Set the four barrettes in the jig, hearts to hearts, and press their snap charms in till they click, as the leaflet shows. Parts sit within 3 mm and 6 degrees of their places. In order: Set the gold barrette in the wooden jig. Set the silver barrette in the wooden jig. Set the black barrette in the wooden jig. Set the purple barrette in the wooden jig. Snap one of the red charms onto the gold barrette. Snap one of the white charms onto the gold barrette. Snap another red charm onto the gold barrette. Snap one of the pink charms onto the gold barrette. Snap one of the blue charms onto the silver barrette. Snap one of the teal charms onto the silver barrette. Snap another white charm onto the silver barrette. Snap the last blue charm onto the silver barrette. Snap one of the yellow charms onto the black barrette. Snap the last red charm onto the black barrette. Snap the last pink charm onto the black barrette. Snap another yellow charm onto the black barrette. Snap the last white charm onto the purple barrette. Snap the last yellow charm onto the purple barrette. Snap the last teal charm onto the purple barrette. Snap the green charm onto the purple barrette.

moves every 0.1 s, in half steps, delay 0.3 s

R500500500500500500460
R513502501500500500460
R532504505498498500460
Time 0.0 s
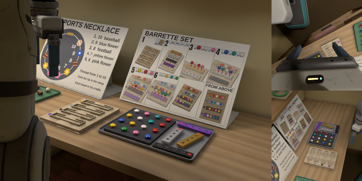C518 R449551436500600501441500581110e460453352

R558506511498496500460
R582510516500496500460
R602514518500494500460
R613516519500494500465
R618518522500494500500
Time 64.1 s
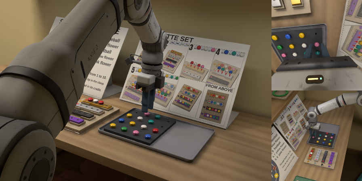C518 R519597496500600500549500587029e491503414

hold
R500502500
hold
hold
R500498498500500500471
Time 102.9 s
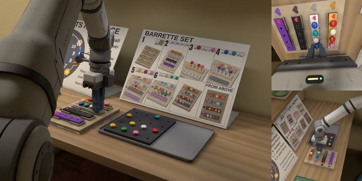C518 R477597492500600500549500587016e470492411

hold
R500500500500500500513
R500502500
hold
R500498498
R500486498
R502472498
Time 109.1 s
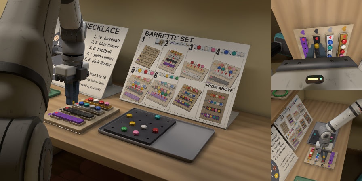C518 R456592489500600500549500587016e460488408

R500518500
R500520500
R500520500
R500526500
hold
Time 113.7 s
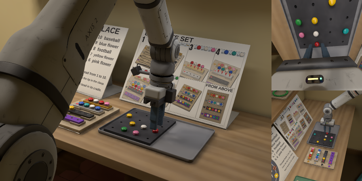C518 R524596464500600500549500587029e493482397

R500506498
hold
R500500500
hold
R500500500500498500471
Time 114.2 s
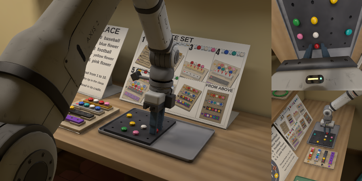C518 R524600464500600500549500587029e494483398

hold
hold
hold
hold
hold
R500498500
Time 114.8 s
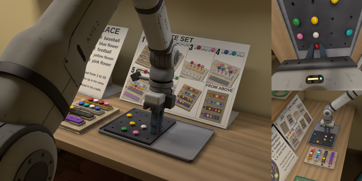C518 R524600464500600500548500588017e494483398

R500488500
R496474501
R477460507
R453452517
R426456527
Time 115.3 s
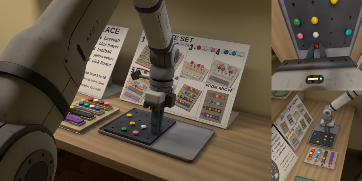C518 R524598464500600500548500588016e493482397

R411468531
R403480534
R399488535
R400494537
R400498537
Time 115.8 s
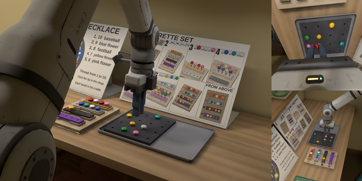C518 R502588471500600499548500588016e483478397

R399502535
R399502535
R405500534
R415500532
R434504523
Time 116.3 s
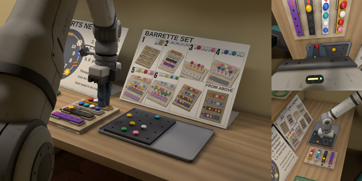C518 R475588481500600500548500588016e470481401

R453510517
R474514510
R487516505
R496512501
R500508500
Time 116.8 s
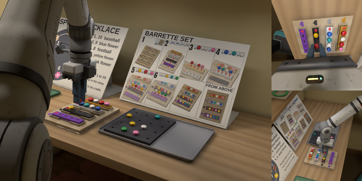C518 R461590486500600500548500588016e462485405

hold
R502502500
hold
hold
hold
R500508498
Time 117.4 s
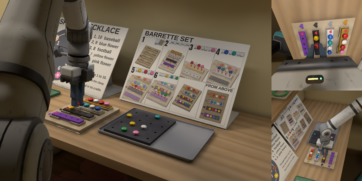C518 R461592486500600500548500588016e462486406

R502518498
R502520500
R502516500
R500516500
R500520500
R502522500
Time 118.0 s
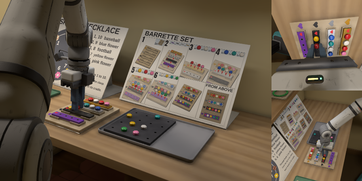C518 R461596486500600500548500588016e462487407

R502524500
hold
hold
R502512500
R502500500
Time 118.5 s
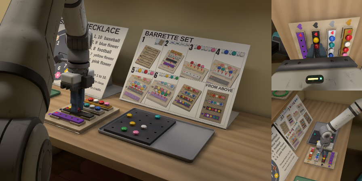C518 R461597486500600500548500588016e462488408

R502498500
R502496498
hold
hold
R502498500
hold
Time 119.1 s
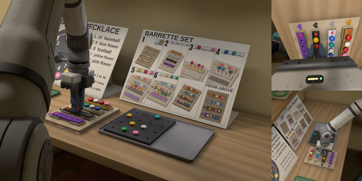C518 R461596486500600500548500588016e462487408

R502498500500500500513
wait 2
R500498500500500498500
R500496500
R500486500
R503472497
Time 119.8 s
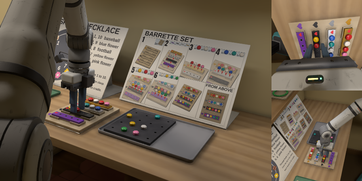C518 R461596486500600500548500588029e462487408

R520468487
R541470474
R567478460
R581484451
R590490447
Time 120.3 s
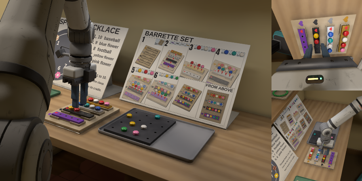C518 R466590483500600500548500588029e464483404

R592494446
R592500444
R590504445
R587510449
R578516454500500500500
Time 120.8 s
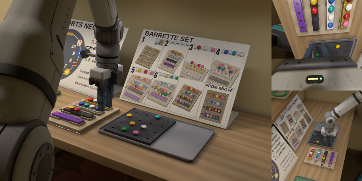C518 R489588470500600500548500588029e475475395

R561522463
R543524474
R524522486
R511520493
R503514497
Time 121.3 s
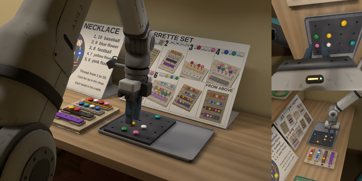C518 R508592459499600500548500588029e485474391

R502508498
R500502500
hold
hold
hold
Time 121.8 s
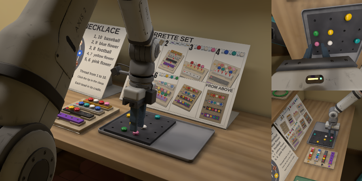C518 R509596458500600500548500588029e486475392

R498512500
R498524500
R500522500
R500512500
R500504500
hold
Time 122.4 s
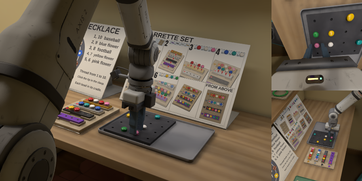C518 R509599458500600500548500588029e486477394

R500500500
hold
R500500500500500500471
hold
hold
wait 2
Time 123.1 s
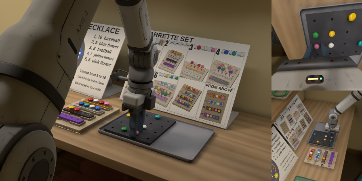C518 R509600458500600500548500588029e486477395

hold
R500498500
R500488500
R496474501
R480460511
R462454523
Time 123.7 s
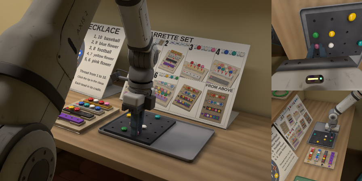C518 R509600458500600500548500588016e486477394

R442458536
R428470543
R418482547
R417490548
R417494548
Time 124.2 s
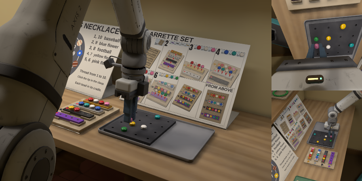C518 R500590464500600500548500588016e479474393

R417498550
R422500546
R429502541
R446506531
R460510523
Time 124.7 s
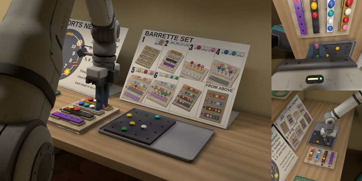C518 R476588478500600500548500588016e469479400

R479514515
R489516507
R496512501
R500508500
R502504500
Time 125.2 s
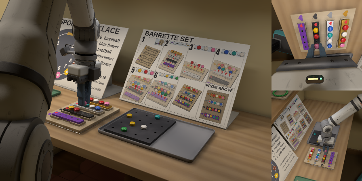C518 R466590483500600500548500588016e465483404

hold
hold
hold
R500508500
R500518500
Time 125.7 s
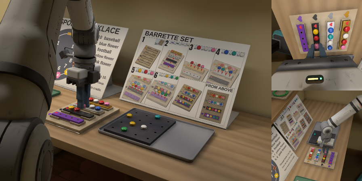C518 R466592483500600500548500588016e465483404

R500520500
R502516500
R502516500
R500520500
R500524498
R502524498
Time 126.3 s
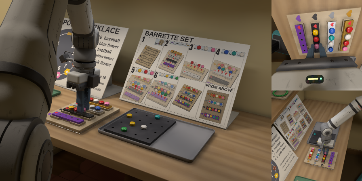C518 R466596483500600500548500588016e465485406

R502524498
R502522498
R502512498
R502500498
R502498498
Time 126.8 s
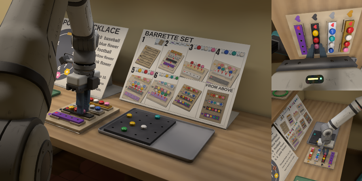C518 R466597483500600501548499588016e465486406

R502496498
hold
hold
hold
R502500500500500498513
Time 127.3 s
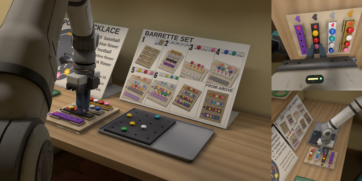C518 R466596483499600500548500588016e465485406

hold
hold
hold
hold
hold
hold
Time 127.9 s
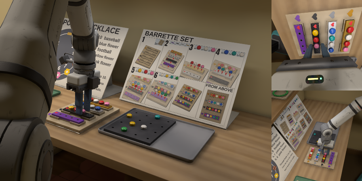C518 R466596483500600500548500588029e465485406

hold
R500492500
R500478500
R513468501
R532468505
R555474508
R573482512
R585488513
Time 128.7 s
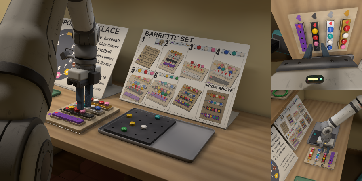C518 R469591484500600500548500588029e466483404

R591496514
R589504514
R583514514
R568520511500502500500
R551522507
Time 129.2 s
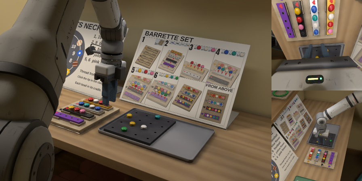C518 R491588487500600500548500588029e477487406

R532522505
R517522502
R508516500
R502510500
R500506500
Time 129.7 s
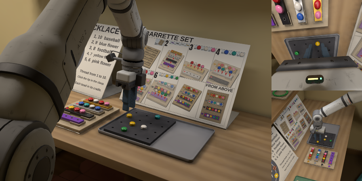C518 R504594489500600500549500587029e483493409

hold
hold
hold
R498512500
R498522500
R498522500
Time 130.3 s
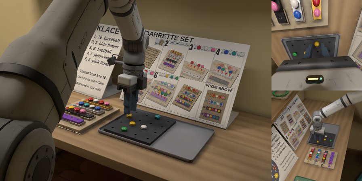C518 R504596489500600500549500587029e484493410

R500512502
hold
R500502500
hold
hold
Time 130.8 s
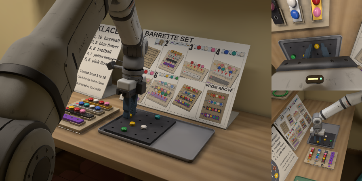C518 R504600490500600500549500587029e484495411

R500498500500500500471
hold
hold
R500500500
hold
hold
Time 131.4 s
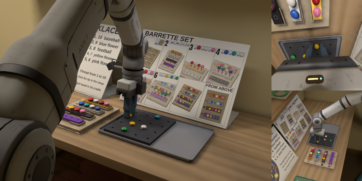C518 R504600490500600500549500587017e484495411

R500498500
R500488500
R496476499
R475460491
R449452485
R423456479
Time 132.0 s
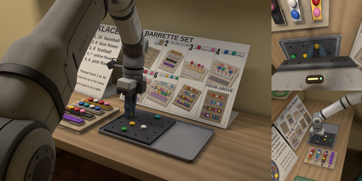C518 R504598490500600500549500587016e483494410

R406470474
R402482473
R408488474
R428500480
R449510485
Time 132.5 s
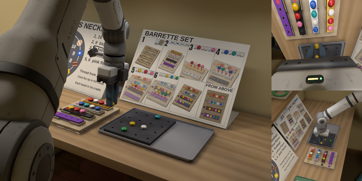C518 R483588484500600500549500587016e473483404

R472516492
R487516497
R496512499
R498508500
R500504500
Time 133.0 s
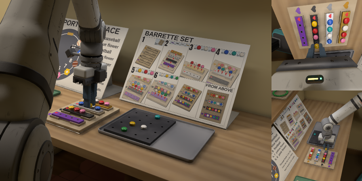C518 R471591480500600500549500587016e467481402

hold
hold
hold
R500506500
R500514500
R500518500
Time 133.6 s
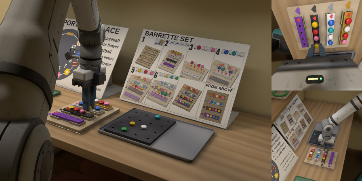C518 R471592480500600500549500587016e467482403

R500516500
R500518498
R500520498
R502520500
R502524500
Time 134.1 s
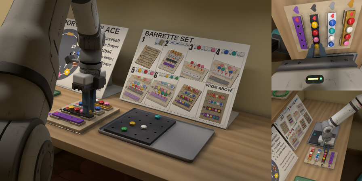C518 R471596480500600500549500587016e467484405

R502526500
R502524500
R502510500
R502500500
R502496500
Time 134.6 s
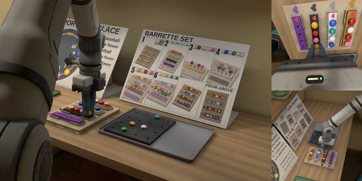C518 R471596480500600501549500587016e467484405

hold
hold
hold
R502498498500500500513
hold
hold
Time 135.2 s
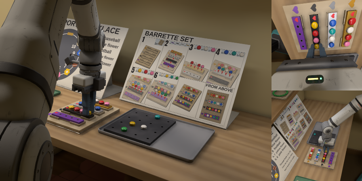C518 R471596481500600500549500587016e467484405

R500500500
hold
hold
R500498500
R500486500
R504472499
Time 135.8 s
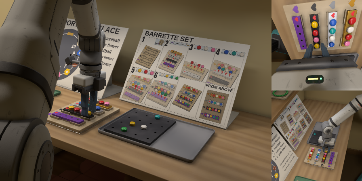C518 R471596480500600500549500587029e467484404

R523466495
R550472486
R577480478
R595486474
R604492472
